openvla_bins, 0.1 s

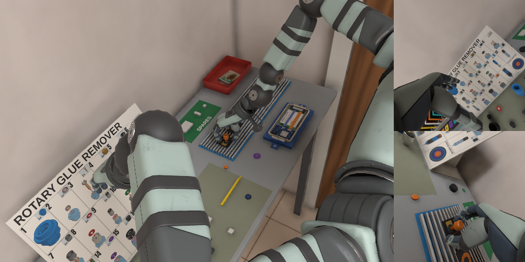R 98 23 1160, 6 70 71, -99 -6 15, 32, tips 12 17 104, 20 61 105, 5 62 105, -8 34 56. L -136 116 678, 11 70 71, 83 32 -45, 81, tips 13 10 103, 18 -89 104, 3 -89 105, -11 -90 102. Base. Camera 879, -11 -69 -71

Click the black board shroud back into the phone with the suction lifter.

128 124 124 128 128 128 101 128 128 128 128 128 128 128 128 128 128 128 128 128 128 128 128 128 128 255 128 128 128 128 128 128 128 128 128 128 128 128 128 128 128
